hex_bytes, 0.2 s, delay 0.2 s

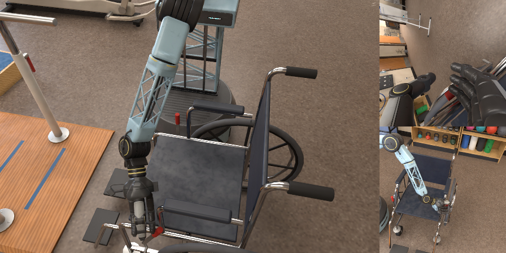R -154 931 377, 11 60 -79, -10 80 59, 32, tips 0 -28 176, 30 26 178, 0 27 178, -30 26 178. Camera 1523, 0 74 67, 100 0 0

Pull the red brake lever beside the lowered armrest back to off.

7F07FE8018007FF7FFCB1800800800800800800800800800800800800
